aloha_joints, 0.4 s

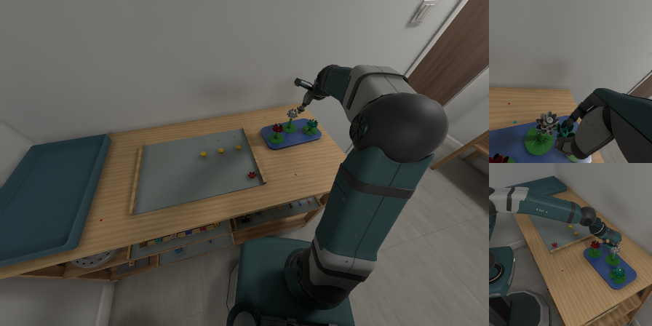R joints 4 20 90 30 25, 686 -12 175, 10 25 -96, 92 -39 -1, 13, tips 16 26 124, 16 63 125, 7 45 62. Torso joints 492. Camera 14 181 615, 60 6 -80, 10 -99 0
[0.064, 0.349, 1.579, 0.526, 0.430, 0.14, 0.016, 0.026, 0.124, 0.016, 0.063, 0.125, 0.007, 0.045, 0.062, 0.492]

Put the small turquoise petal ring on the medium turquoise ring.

[0.186, 0.487, 1.466, 0.494, 0.429, 0.00, 0.016, 0.040, 0.121, 0.018, 0.050, 0.121, 0.007, 0.045, 0.062, 0.492]
